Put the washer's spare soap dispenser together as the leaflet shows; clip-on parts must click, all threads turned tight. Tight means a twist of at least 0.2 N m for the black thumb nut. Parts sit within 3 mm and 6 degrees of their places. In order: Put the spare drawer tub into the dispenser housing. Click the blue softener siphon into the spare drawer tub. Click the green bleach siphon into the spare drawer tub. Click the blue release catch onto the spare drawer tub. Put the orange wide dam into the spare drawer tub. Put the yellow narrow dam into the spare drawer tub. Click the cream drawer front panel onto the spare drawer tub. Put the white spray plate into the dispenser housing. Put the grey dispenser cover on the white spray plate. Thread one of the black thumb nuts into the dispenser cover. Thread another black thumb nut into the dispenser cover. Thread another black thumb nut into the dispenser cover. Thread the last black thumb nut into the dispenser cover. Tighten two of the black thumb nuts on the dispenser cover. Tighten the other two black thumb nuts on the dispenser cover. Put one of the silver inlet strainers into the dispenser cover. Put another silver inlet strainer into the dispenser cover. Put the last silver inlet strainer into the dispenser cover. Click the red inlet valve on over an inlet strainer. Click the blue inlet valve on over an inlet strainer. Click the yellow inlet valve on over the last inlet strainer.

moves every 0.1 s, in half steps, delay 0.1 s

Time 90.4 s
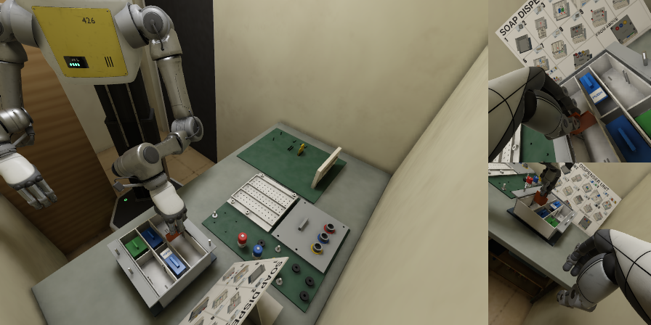C542 R361643359507600495578491438033t514526635i525575635m506576635r489576631e289639432 L457657344503600498427503568000t517458634i526442636m507442636r489453560e452634446

L499526503t501478491
L499524503t501478491
L499520503498500501500t501478491
L499516503t501478491
L499508503t501478491
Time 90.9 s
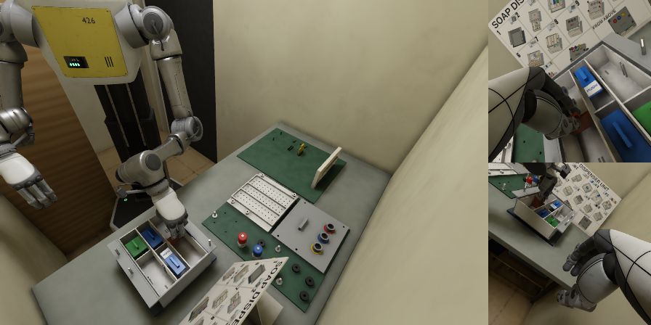C542 R361643359507600495578491438033t514526635i525575635m506576635r489576631e289639432 L457664344502600498426503568000t517458634i526442636m507442636r489453560e451635448

Lt501478491
Lt501478491
Lt501479491
Lt501479491
Lt500489497i498506498m499505498
Lt500500501i500501500m500501500
Lt500501500i500499500m500499500
hold
Lt500500499i500499499m500499499
Lt500501500
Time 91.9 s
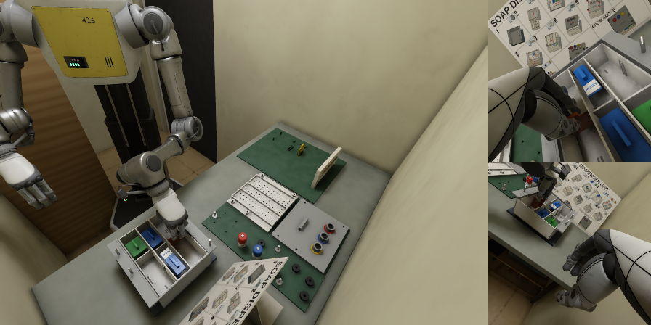C542 R361643359507600495578491438033t514526635i525575635m506576635r489576631e289639432 L457664344502600498427503568005t517461634i526440636m507440636r489453560e451636448

L501492502t499504500i500495500m500495500
L501478502t499508500i499491500m500492500r500502505
L501464502t499506500m500493500
L501454502i500496500r500501506
L512460514r500501506e516494496
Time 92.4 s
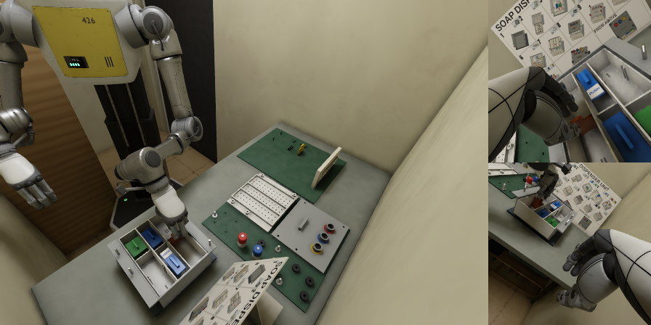C542 R361643359507600495578491438033t514526635i525575635m506576635r489576631e289639432 L458658344502600497427503568020t516468634i526431636m507432635r489455566e452635446

L530478534r500501505
L556494558r500501503
L580500582501498502500
L596500599r500500501e555506591
L601498605e560498600
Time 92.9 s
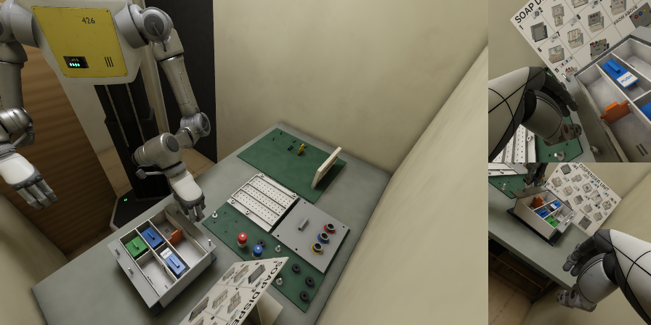C542 R361643359507600495578491438033t514526635i525575635m506576635r489576631e289639432 L474655361501600497426503567021t515468634i526431636m507431635r489456571e462637462

L604498606502500499500
L604498606
L603498604502498499500
L602498606
L602500606503498501500e541468603
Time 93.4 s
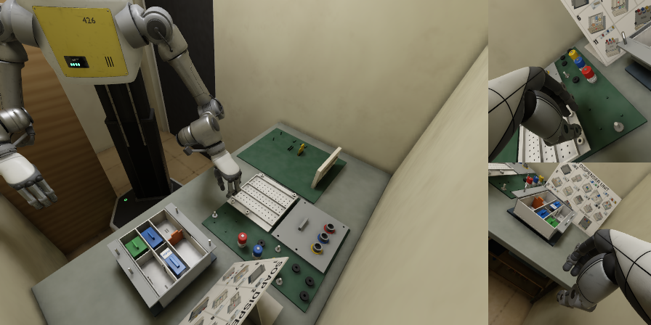C542 R361643359507600495578491438033t514526635i525575635m506576635r489576631e289639432 L502655389502600498426502567021t515468634i526431636m507431635r489456571e474633490

L601498605e540460601
L601498605
L602498606
L601498605500498500500
L601496605
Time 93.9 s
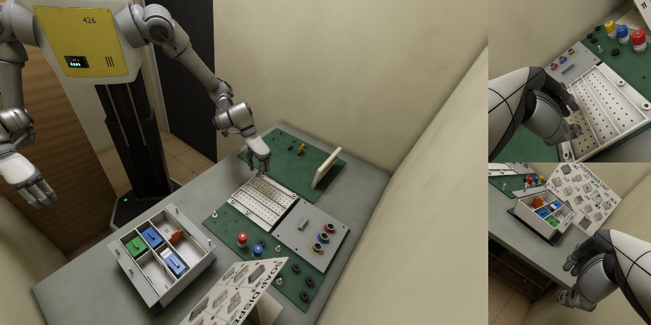C542 R361643359507600495578491438033t514526635i525575635m506576635r489576631e289639432 L529655416500600499425501566021t515468634i526431636m507431635r489456571e482621516

L599496606
L599498606502498499500
L601498605
L601496605
L599496606
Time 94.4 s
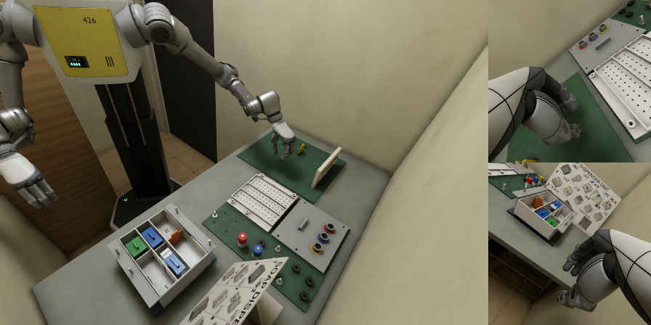C542 R361643359507600495578491438033t514526635i525575635m506576635r489576631e289639432 L557655444500600500425500566021t515468634i526431636m507431635r489456571e487607533

L600496607
L599496606
L595496601
L579504585
L559514564
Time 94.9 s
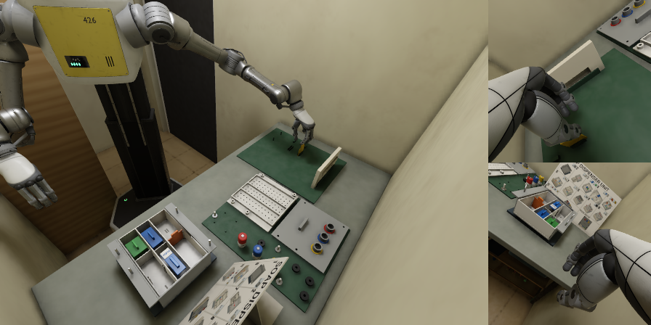C542 R361643359507600495578491438033t514526635i525575635m506576635r489576631e288639432 L582656470500600500425500566021t515468634i526431636m507431635r489456571e494593539

L534522538
L514526518
L500520504
L496508502
hold
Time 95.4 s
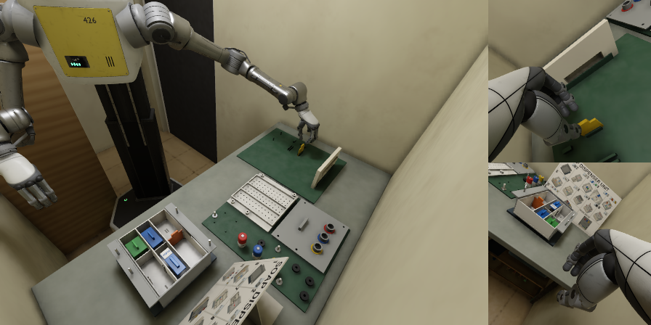C542 R361643359507600495578491438033t514526635i525575635m506576635r489576631e288639432 L587661475500600500425500566021t515468634i526431636m507431635r489456571e495594537

hold
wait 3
L496496500
hold
L496498500
hold
